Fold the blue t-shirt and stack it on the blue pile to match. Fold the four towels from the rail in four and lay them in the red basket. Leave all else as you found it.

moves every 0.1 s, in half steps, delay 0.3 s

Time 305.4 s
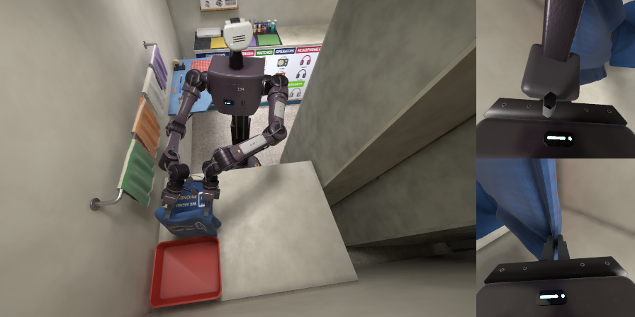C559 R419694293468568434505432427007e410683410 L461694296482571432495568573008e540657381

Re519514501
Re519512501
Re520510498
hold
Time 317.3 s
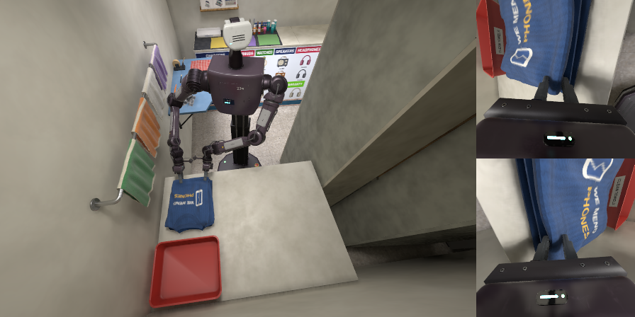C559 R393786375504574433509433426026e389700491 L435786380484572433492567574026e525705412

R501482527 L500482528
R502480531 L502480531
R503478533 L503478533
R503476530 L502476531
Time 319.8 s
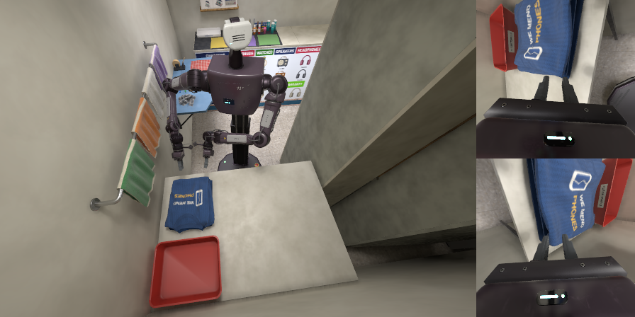C559 R396765390504574433509433426026e383683506 L438766395484572433492567574026e531704407

Re499492498
R503498501
hold
hold
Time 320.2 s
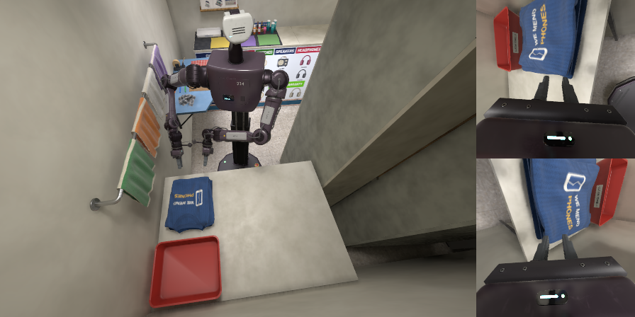C559 R396760390504574433509433426026e383677506 L438760395484572433491567574026e531697407

hold
R512494477497500499526 L514492480498502501526
R522490449495500498500 L527484459496502500500
R525488435493500499500 L533482449494502501500
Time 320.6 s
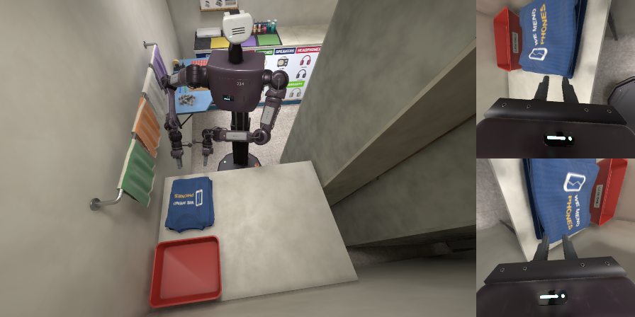C559 R396760390504574433509433426026e383677506 L438760395484572433492567574026e531697407

R528488436494500501500 L534480446494504501500
R528484436495500498500 L535478448493504499500
R530482435495500498500 L535476448493504499500
R530480435493500499500 L537474447493502499500
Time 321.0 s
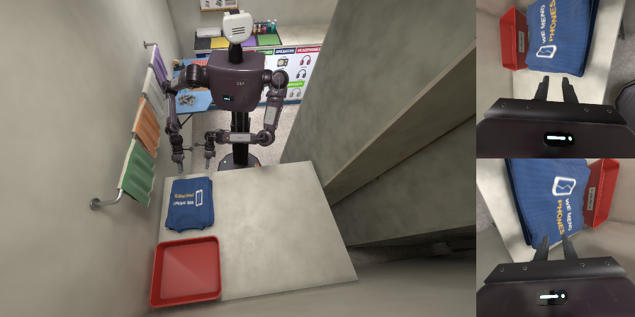C559 R400758379504572430508430429031e384683500 L443757386482570431492569572028e537695403

R532478434491500500500 L537472444493502499500
R533476433493500499500 L539470443493504499500
R535474432493500499500 L541470442493504499500
R536472434492500498500 L541468442494504501500
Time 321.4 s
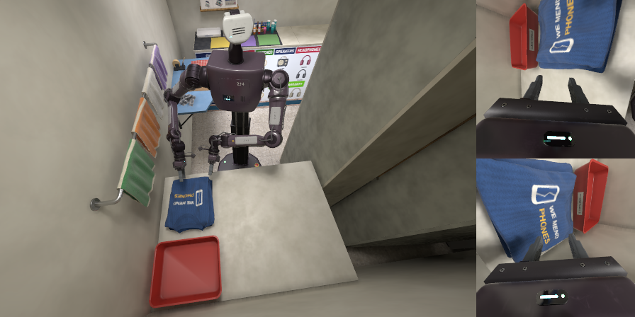C559 R406755363505568427508427432052e386692490 L451752373481566428495573568052e546690397

R536472438492500498500 L539466443494504501500
R537468440491500500500 L541462442493504499500
R539466443491500500500 L542462444492504498500
R539464448490500499500 L543462446491504500500
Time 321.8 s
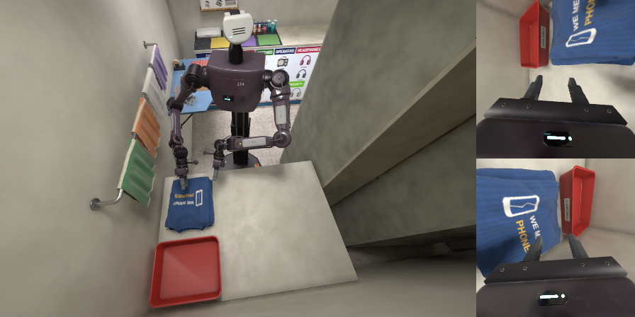C559 R414749348506564423507423436052e391699478 L459745360478563425497576565052e556684393

R539464451490500499500 L543458446491504500500
R540462457493500499500 L543456446493504499500
R541462463493500499500 L544456448493504499500
R540460468493504499500 L545456449491504500500e540464498
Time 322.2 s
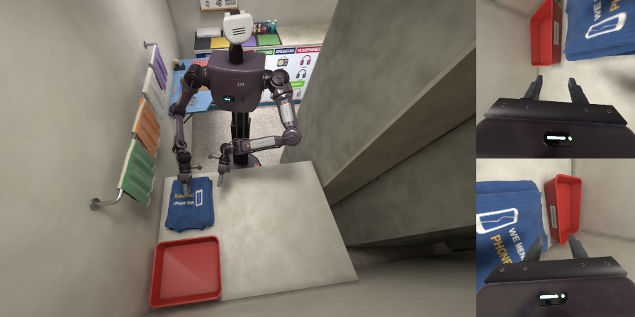C559 R422742335506558419507419442052e396703468 L468737347476558422499580560052e566677390

R540458473493508499500 L544454452491504500500e537464500
R541454475494510501500 L543452455493504499500e538472506
R541452475496512500500 L543450455495504498500e537476509
R542450476496512500500 L543448455495504498500e535476510
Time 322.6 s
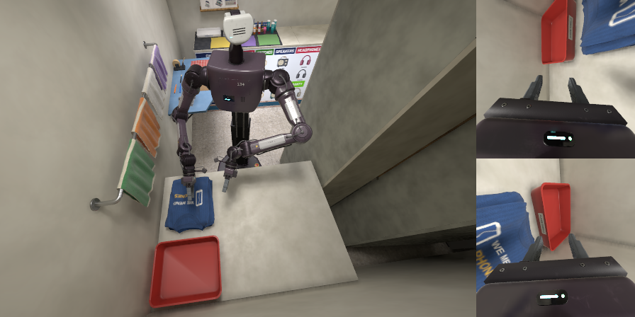C559 R429735327505555416506416446052e400706460 L476728336474554420501583556052e576670390

R542448476496510500500 L544448457495504498500e534476511
R542444476496510500500 L543446458495504498500e529476511
R541442479494512501500 L541444459495504498500e529476511
R540438482494512501500 L539442460495504498500e526474510
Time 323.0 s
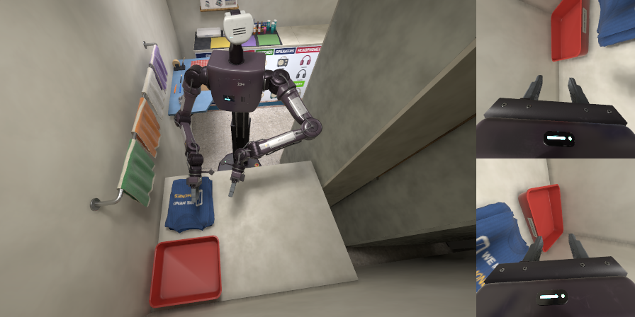C559 R439724320497551414501414449052e406707452 L487716324472550418504586551052e585664391

R542436481496512500500 L540440461496504498500
R543434483496512500500 L540436461495504498500
R542434485496510500500 L541438463495504498500
R541432486496510500500 L539438464495504498500
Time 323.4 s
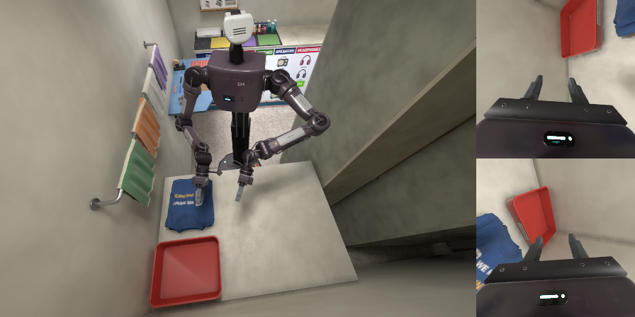C559 R447713315490548413498412452052e410705441 L495706316470548417506587548052e593658394

R541428486496510500500 L537438468
R540428489496512500500 L535436469497504499500
R541428491496512500500 L535434469495504498500
R539428492496510500500 L534436471495504498500e512474505
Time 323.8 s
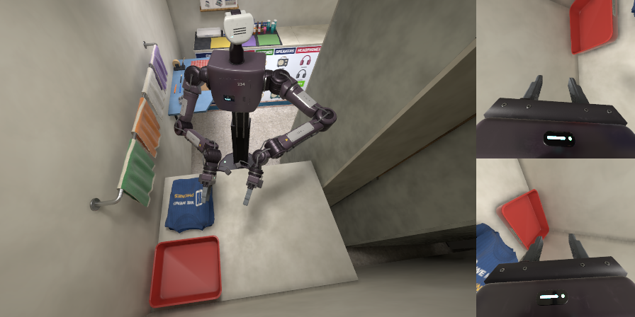C559 R458696311482545412493411456052e413698427 L505690306468545417509589544052e598653397

R538428494496508500500 L534436474495504498500
R537428497497508499500 L531436478495504498500
R537428500497510499500 L531436478
R537428500496510500500 L529438479497502499500
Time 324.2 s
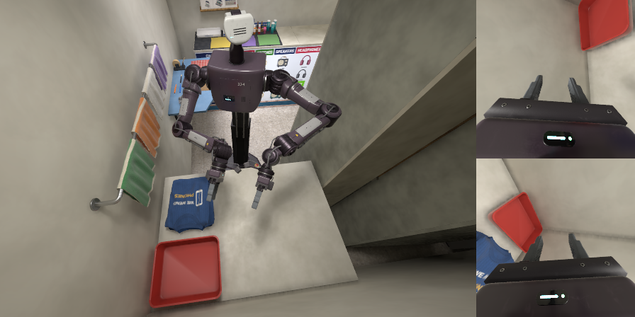C559 R467680308475542413490409459052e418685412 L513677298465542416511591541052e602647400

R535430501496508500500 L528440480495504498500
R533432502497508499500 L525442484
R531434503497508499500 L524440486496502498500
R530436504496508500500 L524442486496504498500
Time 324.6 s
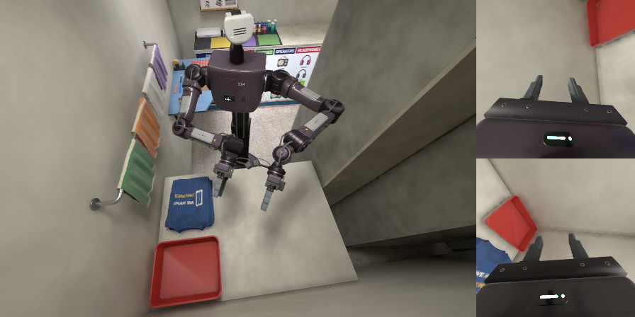C559 R476665307469539414487408463052e425672402 L521663293464540416513592538052e603643401

R526442506498506501500 L522450490
R517464506498504501500 L511470496497500499500e496486498
L503488501
R495498503 L497496502
